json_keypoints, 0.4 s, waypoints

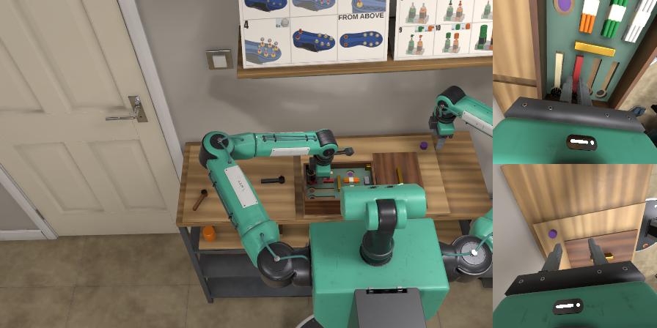R 633 -331 156, 0 0 -100, -100 2 0, 53. L 525 94 98, 0 5 -100, -100 2 0, 11. Base. Camera -534 214 1637, 59 8 -80, 1 -100 -9
{"right": {"points": [633.8, -331.7, 276.2, 669.9, -332.1, 156.1, 596.9, -330.8, 156.3]}, "left": {"points": [524.7, 87.1, 217.6, 509.3, 94.0, 97.8, 540.2, 93.4, 97.8]}, "base": [0.0, 0.0, 0.000]}

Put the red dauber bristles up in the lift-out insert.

{"left": {"points": [524.7, 96.1, 213.7, 514.6, 96.0, 93.8, 534.6, 95.7, 93.7]}}
